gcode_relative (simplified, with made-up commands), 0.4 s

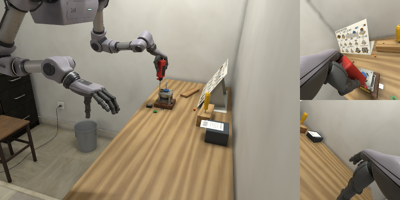R 323 -291 287, 35 -8 -93, 93 13 34, 96, tips 15 -12 123, 26 105 124, 5 106 125, -16 106 122, -40 102 103. L 348 414 258, 5 -3 -100, -68 -73 -1, 34, tips 23 -18 123, 22 -69 125, 5 -65 124, -12 -43 56, -28 -40 51. Base. Camera 698 -911 658, -27 87 -41, 95 31 3

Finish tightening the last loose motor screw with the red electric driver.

T2 G91 G1 X-0.8 Y-0.1 Z6.2 A0.2 B0.3 C10.8 S19.6
T2 M100 (thumb) -1.1 -0.3 0.1
